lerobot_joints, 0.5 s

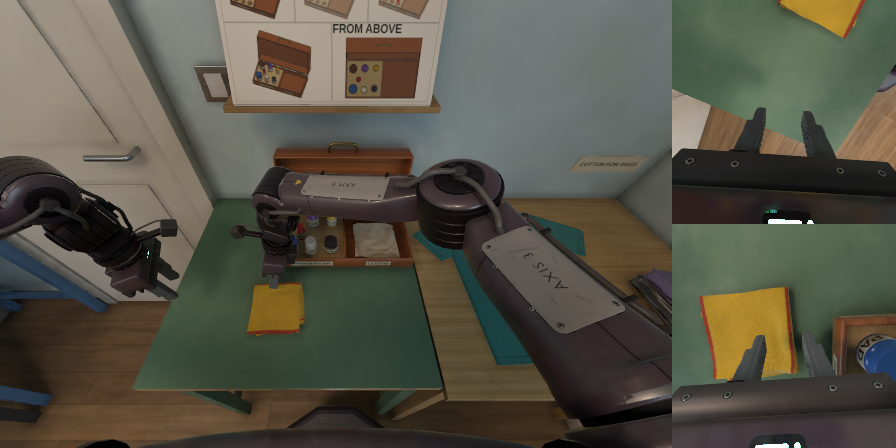R joints 89 -10 -107 63 -64 14 74, 465 159 862, -8 21 -98, 100 3 -7, 40. L joints 108 83 -109 116 -81 6 53, 397 357 943, 5 -13 -99, -94 -35 0, 40. Torso joints 725. Base. Head 0 48. Camera 134 3 1434, 67 0 -75, 0 -100 0
{"right_j1.pos": 88.9, "right_j2.pos": -10.3, "right_j3.pos": -106.9, "right_j4.pos": 62.5, "right_j5.pos": -64.0, "right_j6.pos": 13.9, "right_j7.pos": 74.4, "right_grip.pos": 37, "left_j1.pos": 108.0, "left_j2.pos": 83.2, "left_j3.pos": -109.2, "left_j4.pos": 116.2, "left_j5.pos": -81.5, "left_j6.pos": 5.9, "left_j7.pos": 53.2, "left_grip.pos": 36, "t1.pos": 725.1, "forward.pos": 0.0, "left.pos": 0.0, "turn_left.pos": 0.0, "pan.pos": 0.0, "tilt.pos": 48.0}

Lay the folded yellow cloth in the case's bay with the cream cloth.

{"right_j1.pos": 84.0, "right_j2.pos": -13.7, "right_j3.pos": -110.8, "right_j4.pos": 55.5, "right_j5.pos": -60.4, "right_j6.pos": 14.2, "right_j7.pos": 69.3, "right_grip.pos": 37, "left_j1.pos": 108.1, "left_j2.pos": 83.2, "left_j3.pos": -109.1, "left_j4.pos": 116.2, "left_j5.pos": -81.6, "left_j6.pos": 6.0, "left_j7.pos": 53.2, "left_grip.pos": 36, "t1.pos": 725.1, "forward.pos": 0.0, "left.pos": -0.1, "turn_left.pos": 0.0, "pan.pos": 0.0, "tilt.pos": 48.0}
